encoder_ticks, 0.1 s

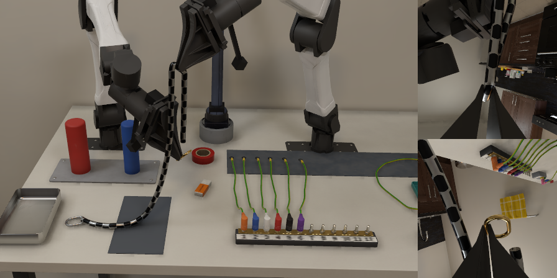R joints 21 -10 125 5 58 -17, 399 -83 167, 49 76 -42, -84 54 -1, 4. L joints 44 20 44 55 74 -8, 388 -68 364, 42 -78 -46, 88 48 -1, 10. Camera 1322 -1 710, -88 -1 -48, -2 100 1
2290,1931,3474,2101,2706,1852,4,2544,2271,2548,2672,2892,1956,10

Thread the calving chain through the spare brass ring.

2296,1933,3478,2088,2713,1859,0,2544,2271,2548,2672,2892,1958,0
